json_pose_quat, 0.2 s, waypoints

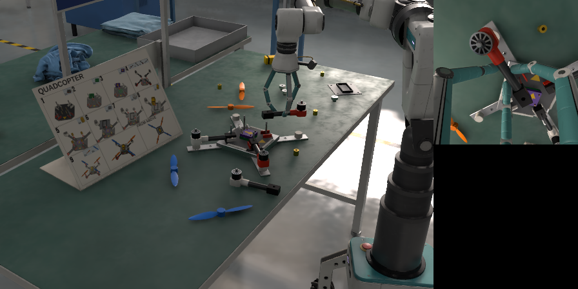R 417 -73 101, 0 0 -100, 68 74 0, 24, tips 0 -20 199, 14 7 197, -16 11 199. Base. Camera 424 1435 817, 12 -87 -49, -99 -13 0
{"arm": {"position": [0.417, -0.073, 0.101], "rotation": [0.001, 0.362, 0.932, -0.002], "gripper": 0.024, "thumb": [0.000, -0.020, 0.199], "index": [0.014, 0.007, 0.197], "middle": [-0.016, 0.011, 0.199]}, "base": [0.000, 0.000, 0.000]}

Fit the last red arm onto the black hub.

{"arm": {"position": [0.417, -0.073, 0.099], "rotation": [0.000, 0.360, 0.933, -0.001], "gripper": 0.009, "thumb": [0.000, -0.018, 0.199], "index": [0.005, 0.002, 0.193], "middle": [-0.010, 0.012, 0.198]}}
